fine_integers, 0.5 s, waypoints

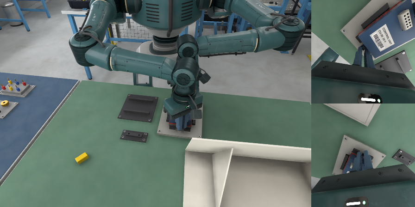R 481 2 892, 1 0 -100, 43 -90 1, 8. L 344 28 893, -1 0 -100, 43 -90 0, 8. Base. Camera 910 -94 1400, -73 2 -68, 6 100 -3
48149,185,89229,30611,6887,101,793,34417,2773,89294,30645,6886,-102,837,0,0,0

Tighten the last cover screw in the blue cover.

47951,-707,89225,29625,-10423,158,0,34590,3577,89287,29570,-10541,-145,0,-2,-8,-1
